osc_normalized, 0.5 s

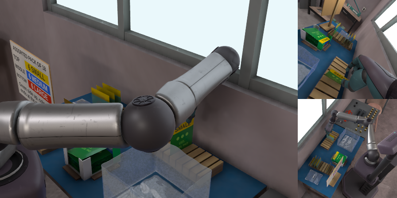R 588 37 153, 0 -1 -100, -21 98 -1, 15, tips 15 26 124, 15 68 126, 7 44 74, -10 40 66, -22 39 59. Base. Camera 51 -711 707, 43 77 -48, 87 -49 1

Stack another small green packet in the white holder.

[-0.005, -0.002, -0.127, 0.014, 0.000, 0.000, 0.99, 0.008, 0.064, -0.005, 0.008, -0.058, -0.005, 0.000, 0.000, 0.000, 0.000, 0.000, 0.000, 0.000, 0.000, 0.000, 0.000, 0.000, 0.000]
